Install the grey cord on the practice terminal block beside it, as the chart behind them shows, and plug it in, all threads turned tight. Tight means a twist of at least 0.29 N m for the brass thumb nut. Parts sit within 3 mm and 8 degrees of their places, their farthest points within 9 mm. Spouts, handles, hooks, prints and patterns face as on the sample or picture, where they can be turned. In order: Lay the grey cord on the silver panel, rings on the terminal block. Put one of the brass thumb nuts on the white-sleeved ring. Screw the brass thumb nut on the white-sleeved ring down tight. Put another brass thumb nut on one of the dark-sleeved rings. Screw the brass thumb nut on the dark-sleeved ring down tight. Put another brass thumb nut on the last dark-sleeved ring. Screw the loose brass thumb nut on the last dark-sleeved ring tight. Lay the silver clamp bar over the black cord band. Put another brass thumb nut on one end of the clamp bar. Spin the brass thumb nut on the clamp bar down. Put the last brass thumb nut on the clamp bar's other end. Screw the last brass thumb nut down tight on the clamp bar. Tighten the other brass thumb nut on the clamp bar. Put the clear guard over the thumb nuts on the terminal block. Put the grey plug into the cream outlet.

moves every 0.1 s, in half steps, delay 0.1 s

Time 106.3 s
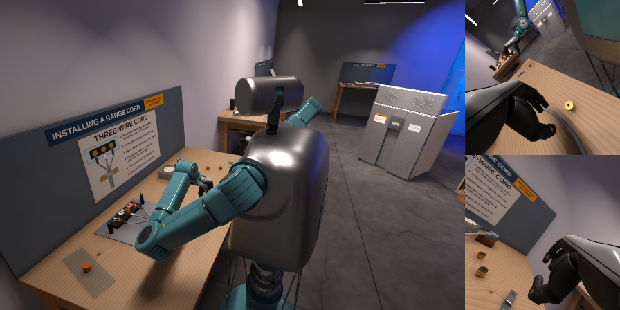C527 R520649569442577528439437548018t517523606i517570608m506544575e605572536 L477659456499600500454499411035t515478624i524428626m506428625e449634370

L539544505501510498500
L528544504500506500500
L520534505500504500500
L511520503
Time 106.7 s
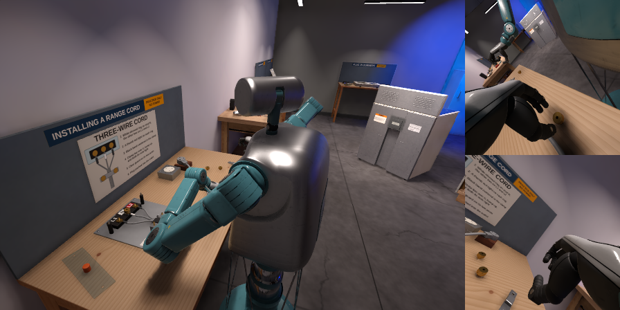C527 R520649569442577528439437548018t517523606i517570608m506544575e605572536 L486668457500600500446500416035t515478624i524428626m506428625e453638371

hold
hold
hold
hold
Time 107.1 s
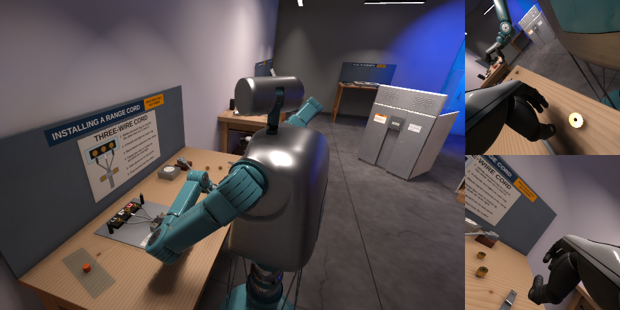C527 R520649569442577528439437548018t517523606i517570608m506544575e605572536 L487670457500600500446500416035t515478624i524428626m506428625e454639371

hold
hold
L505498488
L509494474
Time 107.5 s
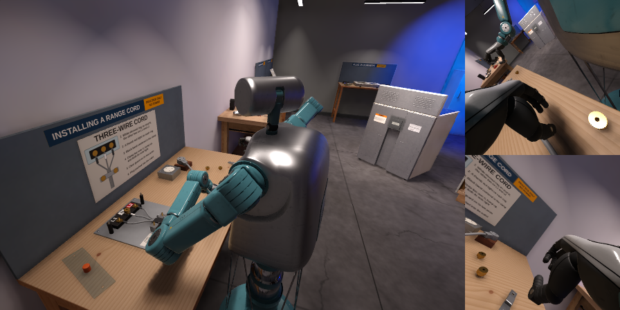C527 R520649569442577528439437548018t517523606i517570608m506544575e605572536 L487670457500600500446500416035t515478624i524428626m506428625e454639371

L514492463
L517492458
L516496460
L515502465
